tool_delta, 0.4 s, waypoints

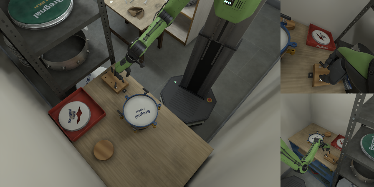R -95 975 613, 5 100 1, -96 5 -26, 22, tips 15 28 124, 24 65 126, 6 65 125, -10 40 66. Base. Camera 1116, 0 89 46, 100 0 0

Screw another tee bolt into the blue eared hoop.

R391557542495501535499t500500500r500500500 B500500500
